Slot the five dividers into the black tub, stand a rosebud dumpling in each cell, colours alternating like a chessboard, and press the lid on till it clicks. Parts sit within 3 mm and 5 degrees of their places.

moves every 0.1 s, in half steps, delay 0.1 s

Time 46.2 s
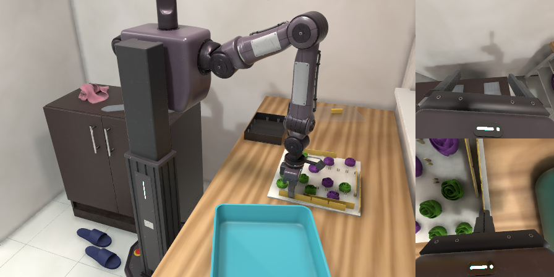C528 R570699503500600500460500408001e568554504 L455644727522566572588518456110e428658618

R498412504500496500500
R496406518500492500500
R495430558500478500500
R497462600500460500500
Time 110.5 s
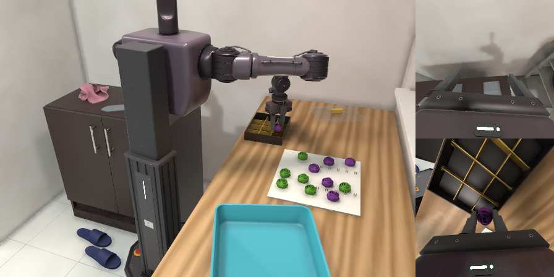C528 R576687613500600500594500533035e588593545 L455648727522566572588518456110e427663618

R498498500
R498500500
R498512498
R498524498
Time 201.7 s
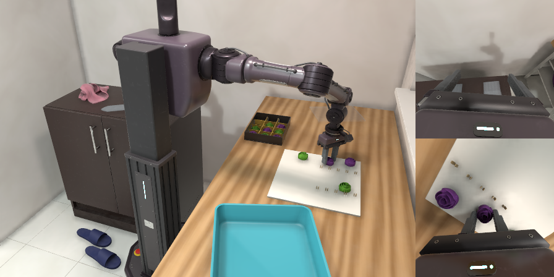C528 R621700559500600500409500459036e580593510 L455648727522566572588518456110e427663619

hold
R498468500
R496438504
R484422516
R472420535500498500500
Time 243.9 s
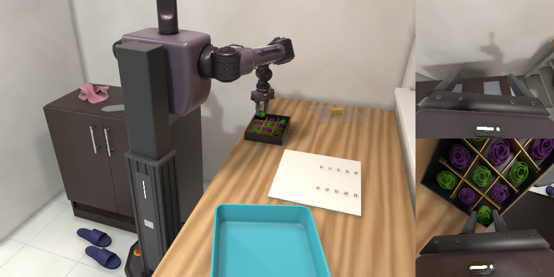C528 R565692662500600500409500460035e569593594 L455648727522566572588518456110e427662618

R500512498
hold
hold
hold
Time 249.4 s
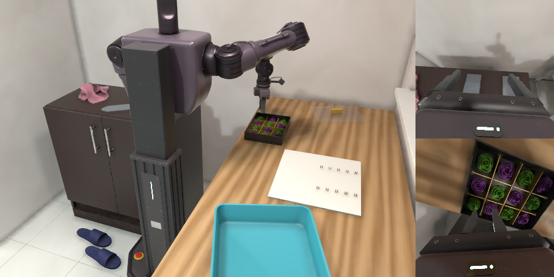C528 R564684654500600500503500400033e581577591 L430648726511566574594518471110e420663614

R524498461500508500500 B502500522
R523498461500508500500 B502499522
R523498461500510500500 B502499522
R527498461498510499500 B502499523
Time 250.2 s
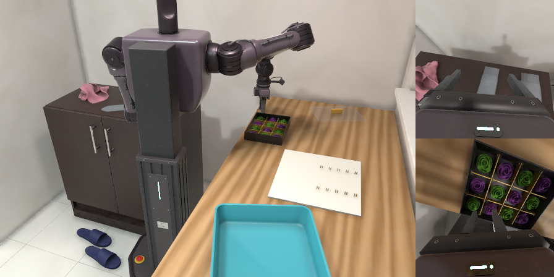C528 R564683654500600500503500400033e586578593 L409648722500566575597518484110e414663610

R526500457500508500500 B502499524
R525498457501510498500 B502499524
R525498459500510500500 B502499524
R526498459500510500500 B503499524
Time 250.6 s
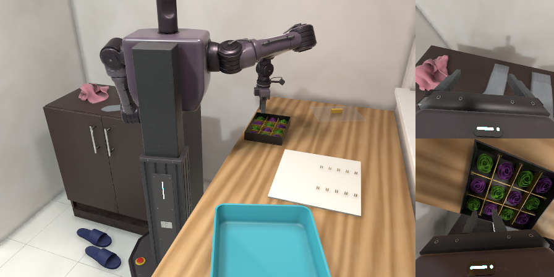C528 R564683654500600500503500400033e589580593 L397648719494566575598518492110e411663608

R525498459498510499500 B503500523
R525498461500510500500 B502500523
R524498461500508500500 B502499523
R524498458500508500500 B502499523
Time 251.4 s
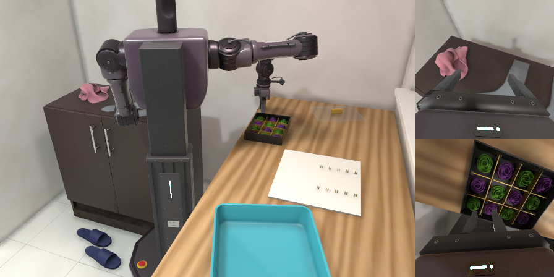C528 R564683654500600501503501400033e591588590 L376648710484566574598518506110e406663602

R520498467500508500500 B502499519
R520498468500506500500 B502500519
R519498469500506500500 B502500518
R517498470500508500500 B502499517
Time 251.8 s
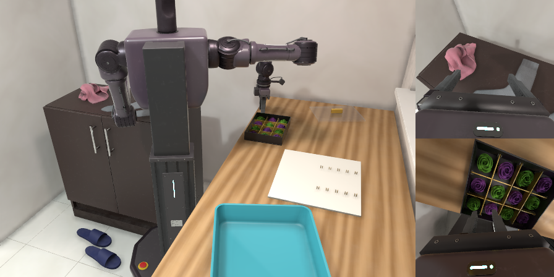C528 R564684654500600500504500400033e591593589 L368648706479566572598518512110e404663600

R516498472501508498500e497526466 B501499516
R517500472500506500500 B501499515
R514498475500504500500 B501500514
R513498477499504499500 B502500513
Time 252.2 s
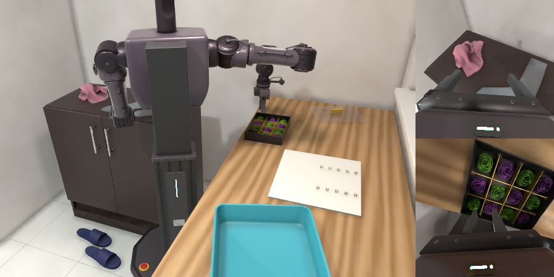C528 R564683654500600500503501400033e590599587 L361648702476566571597518517110e402663598

R511498480499504499500 B501499512
R510498481500504500500 B501499511
R513498481500504500500e500500480 B501500509
R510498484501504499500e500492489 B501500508
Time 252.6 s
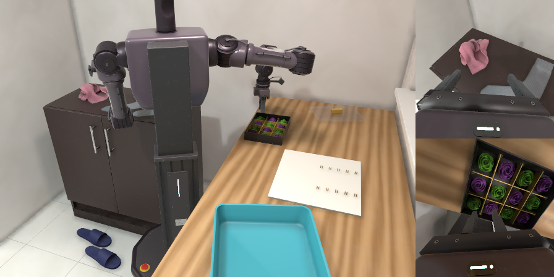C528 R563683654500600500504500400033e589602587 L356648698473566570596518520110e401663596

R504498487 B501500507
R503498489500502500500 B501500506
R503498492 B500500504
R503498494500502500500 B500500503
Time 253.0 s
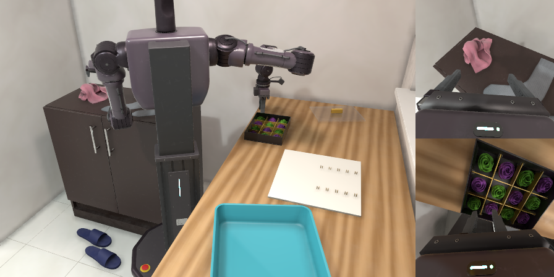C528 R563683654500600500504500400033e588602587 L353648696471566570596518523110e401663595

R502498493
hold
hold
R525496506500500494500e503488509
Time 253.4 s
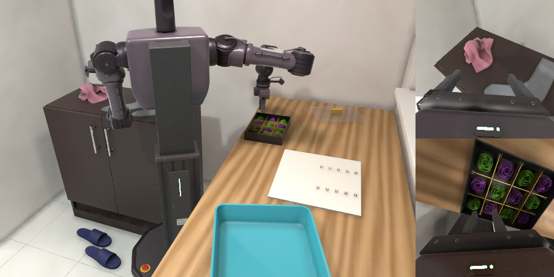C528 R563683654500600500503500400033e588602587 L352648696471566569596518523110e401663595

R558496514500500489500e505472511
R586496520500500483500e507460516
R608494527500500480500e507456521
R617492530501500477500e505462528
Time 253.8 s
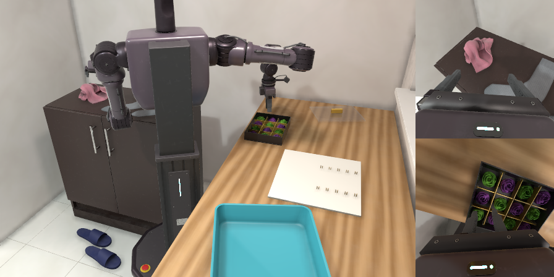C528 R575683657508600500503500400033e588597589 L352648696471566569596518523110e401663595

R621492531502500476500
R622492533502500476500
R621490531502500476500
R621490531502500476500
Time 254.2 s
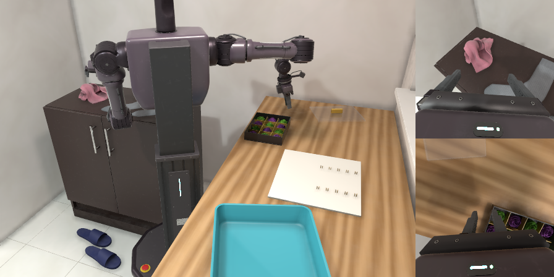C528 R602682664524597501503500400033e589592594 L352648696471566569596518523110e401663595

R621492531501502475500
R622492533501502475500
R622490533502500476500
R622490530502500476500
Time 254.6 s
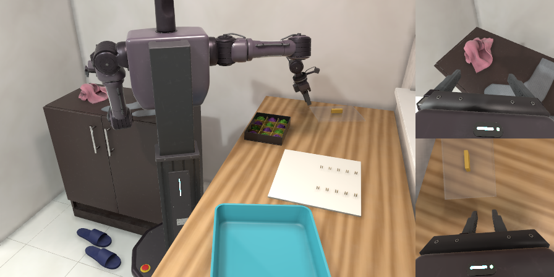C528 R626681671539592500503499400033e588591604 L352648696471566569596518523110e401663595

R621490528501500475500
R614492530502500476500
R607492528503500477500e468520588
R587490522502500482500e460528585
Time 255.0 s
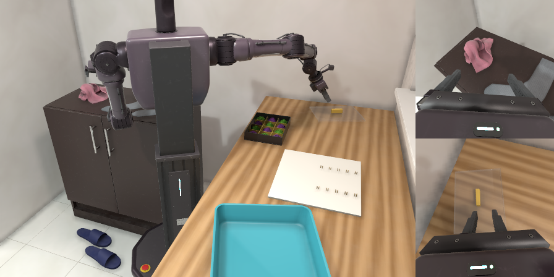C528 R656680679555583501502500400033e585594617 L353648696471566569596518523110e401663595

R563486520502500484500
R534494506
R510494502502498496500
hold
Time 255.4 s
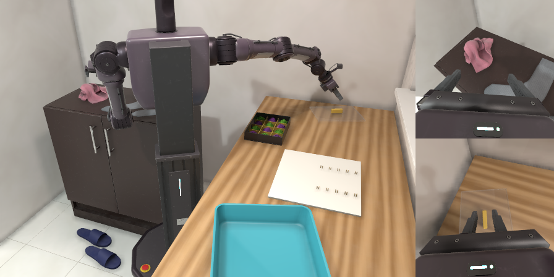C528 R671679683563577501502499400033e576601633 L352648696471566569596518523110e401663595

hold
hold
hold
R496498496 L499502499
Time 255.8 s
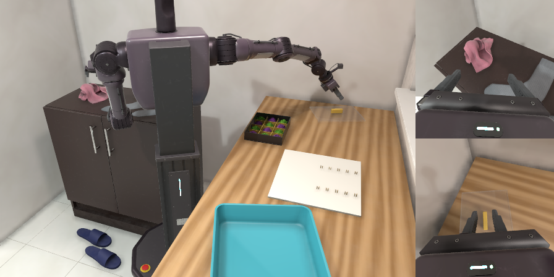C528 R672679683564577502503500400033e577600632 L352648696471566569596518523110e401663595

R496510496e494520508 L497514497e499514501
R496526496e494538508 L497530497e496532501
R497538497e494546508 L499540499e496540501
R499536496e496544507 L499538499e494540503
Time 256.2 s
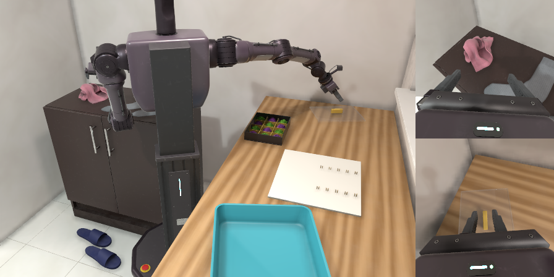C528 R672683683564577502503500400033e577604632 L352652696471566569596518523110e401666594

R494524497e497534503 L499528499e494532503
R496508496 Le494514503
L499500496
hold
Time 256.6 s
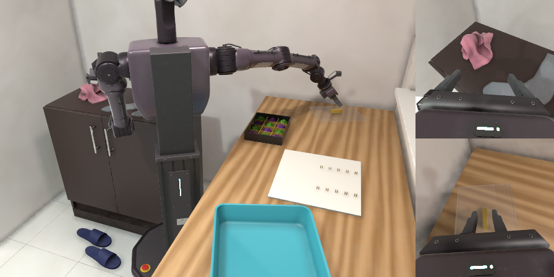C528 R672689684564577502503500400033e577610632 L352658696471566569596518523110e401673595

hold
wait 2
R496496496
hold
hold
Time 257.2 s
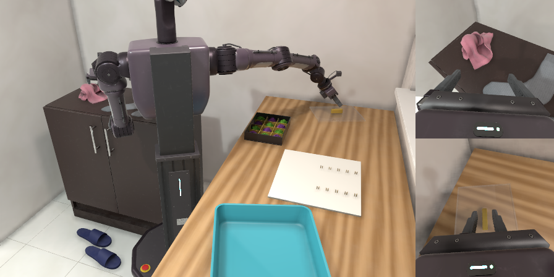C528 R672689683564577502503500400033e577610632 L353658696471566569596518523110e401672594

hold
R494512497500502500500
R493528498499504499500
R492532500
R493526498501502499500e468548519
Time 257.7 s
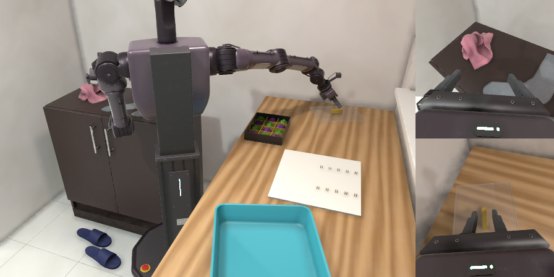C528 R672692684564577500501500400033e572616637 L353658695471566569596518523110e401672594

R496520498e483532505
R494520497500500500500e494518497
R495514491
hold
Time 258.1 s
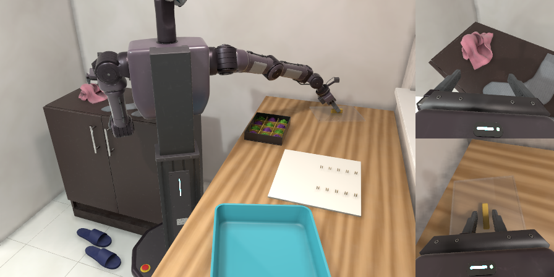C528 R671698684565576500500500400033e568623639 L353658696471566569596518523110e401672594

hold
R496494496500500500467
hold
hold
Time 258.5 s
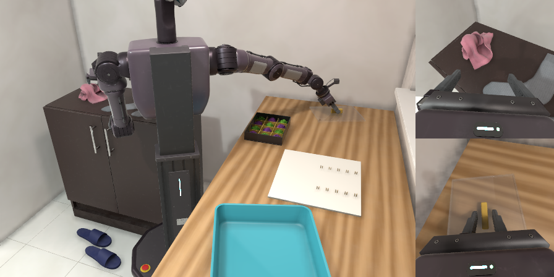C528 R671699684564576500500500400033e568623639 L353658696471566569596518523110e401672594

hold
hold
hold
hold
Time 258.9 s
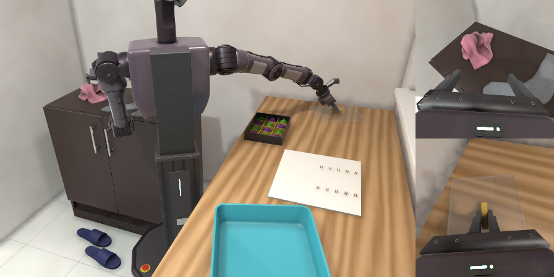C528 R671699684564576500500500400014e568623639 L353658696471566569596518523110e401672594

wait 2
L497498497
R494486494e500490500 L497490497e497490503
R494470494e500472500 L499472499e497474503
R496454496e500458500 L499458499e494460503
R494446494e503450500 L497452497e491456503
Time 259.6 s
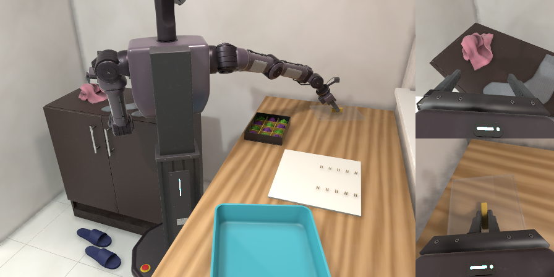C528 R671696684564577500500500400013e568620639 L353655696471566569596518523110e400670595

R494448494e501452501 L497454497e494458503
R494458494e496468501 L497464497e504460502
R494476494e493486501 L499480499e508472500
Le503488500
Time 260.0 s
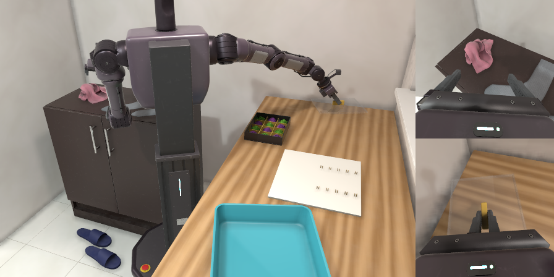C528 R671686684564577500500500400013e569610639 L352645696471566569596518523110e400660595

hold
hold
hold
hold
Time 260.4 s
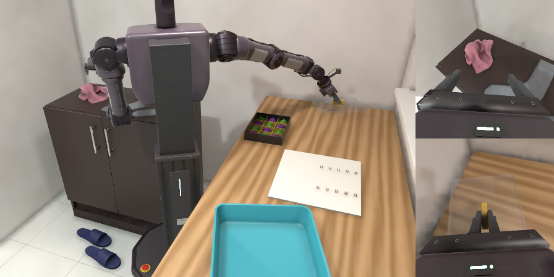C528 R671686684564577500500500400013e568610639 L353644696471566569596518523110e401659594

R492502477500498500500 L499498496
R478498482500494500500
R468488495501490501500e551438449
R466490491500490500500e539464449
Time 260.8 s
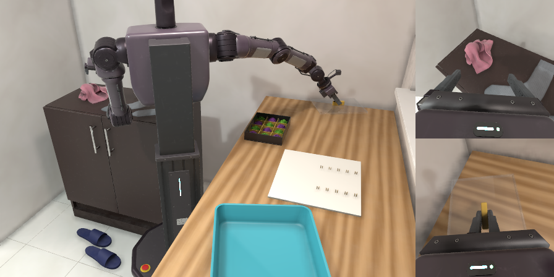C528 R670686682565576501502500400013e575600634 L353644696471566569596518523110e401659594

R471492487500490500500e531478451
R457496481500486500500
R441496470500482500500
R433492467501478501500
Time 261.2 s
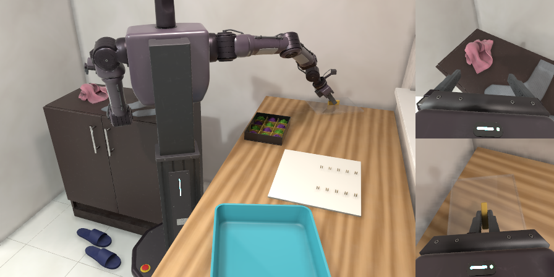C528 R662685680564576507512499401013e584592620 L353644696471566569596518523110e401659594

R422494461501474501500
R403496454501468501500
R389494448500462500500
R384494445500460500500e497478392
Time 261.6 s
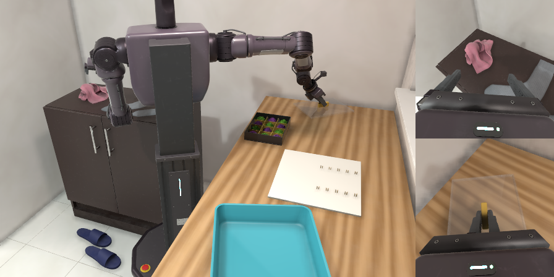C528 R644684672561576520531500405013e589587595 L353644696471566569596518523110e401659594

R382496446500460503500
R381496445500460503500
R381496445500460500500e478458430
R381498445500458500500e476460443
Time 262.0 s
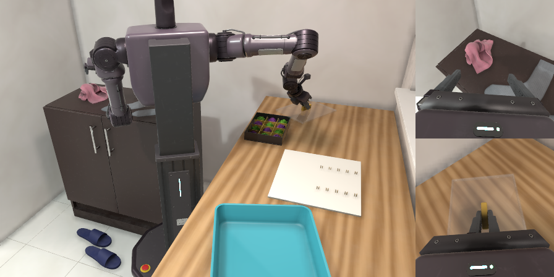C528 R619683660552576538558500419013e586580573 L353644696471566569596518523110e401659594

R383498443499458501500e476456454
R381496442500460503500e475456463
R383496443501460501500e478462474
R385496446500460500500e489458503
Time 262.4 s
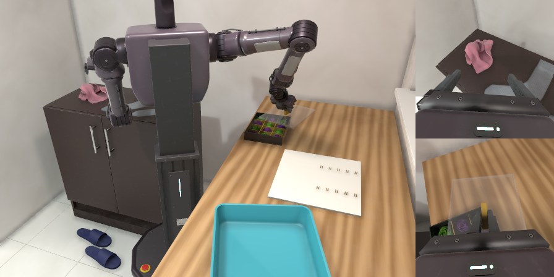C528 R592682648538577552581500441013e580570562 L353644696471566569596518523110e401659595

R403502454500466500500e504468530
R434516469500478500500e517494547
R465522481500488500500e520510544 L499500499
Re511508523
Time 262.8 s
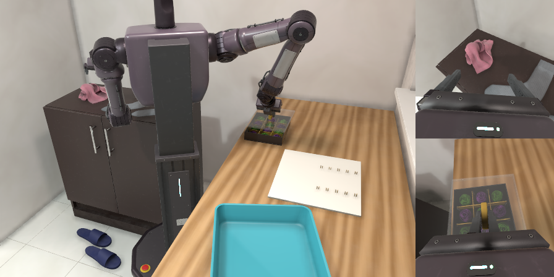C528 R572683639525576560593500462013e581564566 L352644696471566569596518523110e400659595

R496502496
R497498497
hold
hold
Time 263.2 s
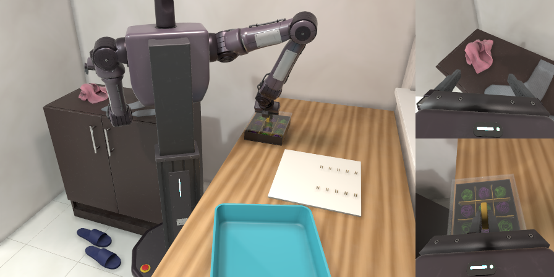C528 R570685637523577560593500464013e582565569 L352644696471566569596518523110e401659595

hold
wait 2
R496498498
hold
hold
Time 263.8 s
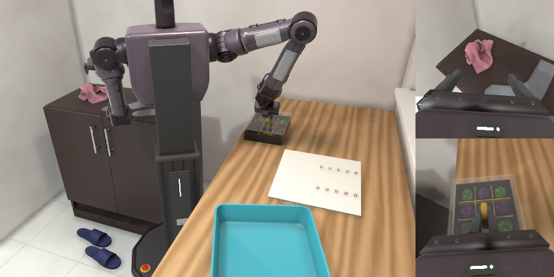C528 R570685638523577560593500464013e582565569 L352644696471566569596518523110e401659595

hold
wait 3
R501502501501500504500
R507506504498498507500
R506508503498498507500
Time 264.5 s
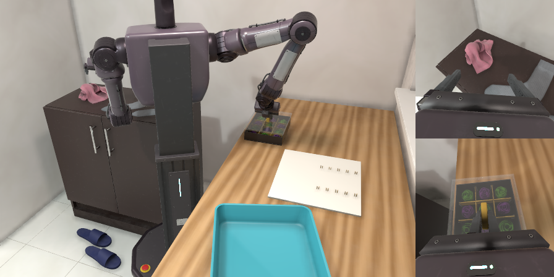C528 R571685638522577560593502464013e582565569 L352644696471566569596518523110e401659595

R501508499498500504500
R499508496
R497506497e507504519
R494502497e506500524
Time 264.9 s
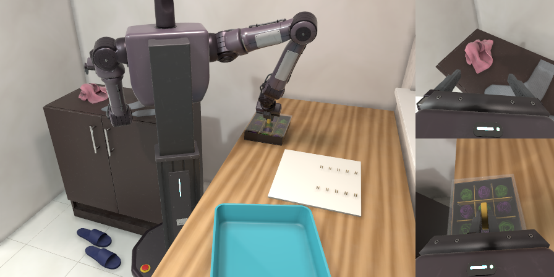C528 R571687639519578559593504464013e583566570 L352644696471566569596518523110e401659595

R493498496e504498518
R492498494e504498516
R493498496e504500516
R493500496501500499500e505506520
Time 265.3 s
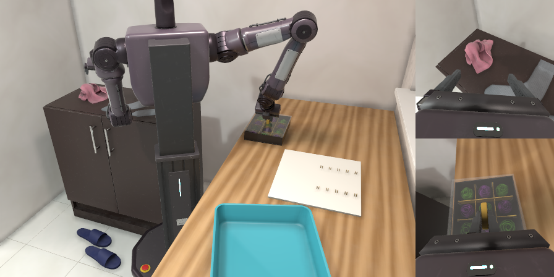C528 R570688638520578559593503464013e584565575 L352644696471566569596518523110e400659595

R493504496502500496500e509510527
R493504496502500496500e508514526
R493504496502500496500e508514523
Re505506517
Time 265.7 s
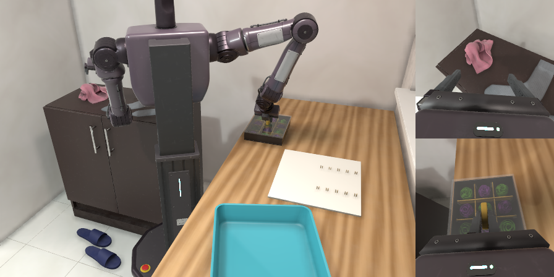C528 R570689638522577560593501464013e585567580 L353644696471566569596518523110e401659595

hold
hold
hold
R496502496
R494508497
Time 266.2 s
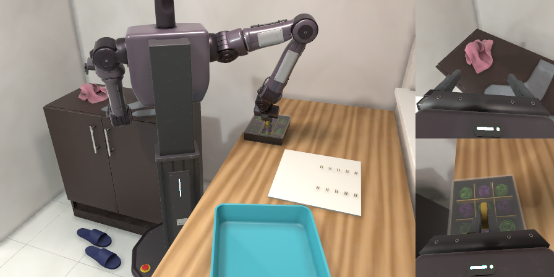C528 R570689638523576560593500464013e586568582 L353644696471566569596518523110e401659595

R494508497e504510521
R494510497e505510526
R496512496e505512523
R494512497e504514521
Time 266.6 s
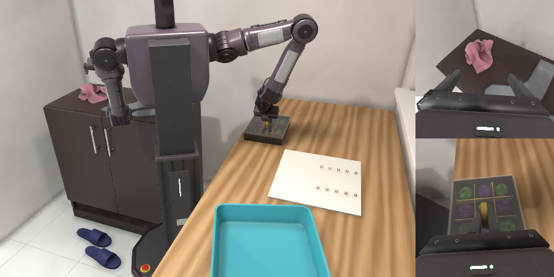C528 R570690638523576560593500464013e586569585 L352644696471566569596518523110e401659595

hold
hold
hold
R494506497500500500519
R494502497
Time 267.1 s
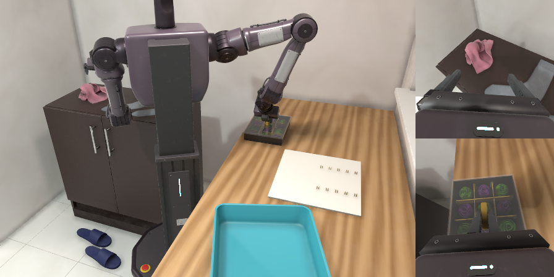C528 R570690638523576560593500464013e587569587 L352644696471566569596518523110e401659595

R494500497
hold
hold
R499498496500500500500
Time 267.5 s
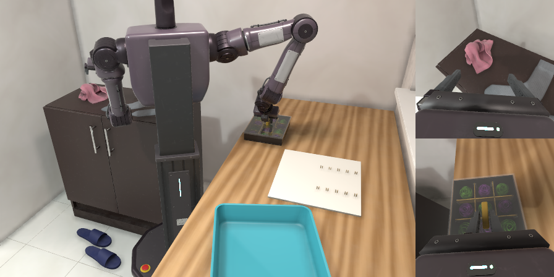C528 R569690638523576560593500464029e587569587 L352644696471566569596518523110e400659595

hold
hold
R499498499
hold
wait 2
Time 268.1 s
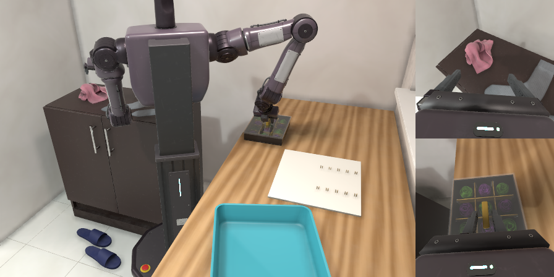C528 R569690638523577560593500464032e587569587 L352644696471566569596518523110e400659595

R499474499
R499454499
R499468496e485468459
R497490497e491496456
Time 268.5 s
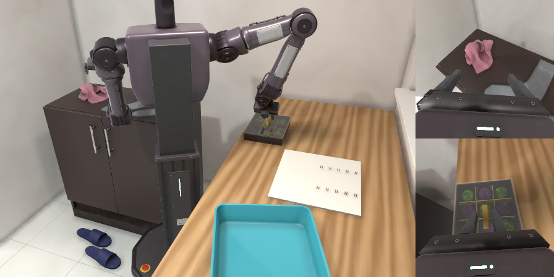C528 R569684638523577560593500464032e585563583 L352644696471566569596518523110e400659595

R500498500e494506459
Re493508457
Re491510453
R497498497e488512453
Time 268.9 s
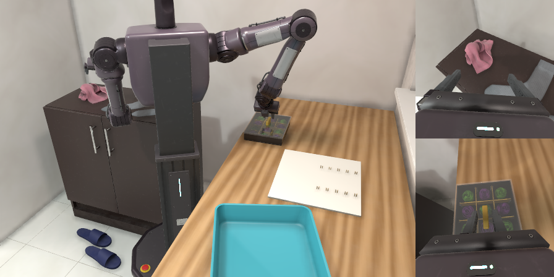C528 R570684638523576560593500464032e583564574 L353644696471566569596518523110e400659595

Re487514452
R497480497494500503528e476486451
R496448496483500508500e457436461
R495440491476500509500
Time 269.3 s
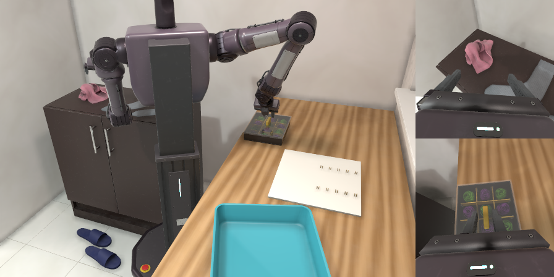C528 R570682638522578559593500464032e579564563 L352644696471566569596518523110e401659595

R496460490479500507500
R496478496481498507500e484494480
R499484496483498508500e483552430
R500482492484500507500e489568433
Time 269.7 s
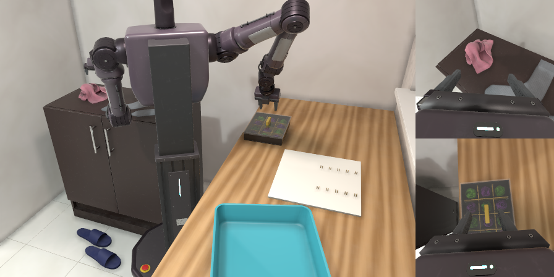C528 R569672637516588544594500465060e572553558 L352645696471566569596518523110e400659595

R499480490483500505500e503542477
R497482491483500505500e512512510
R496484496483500505500e516498523
R497478494477500508500e522492537
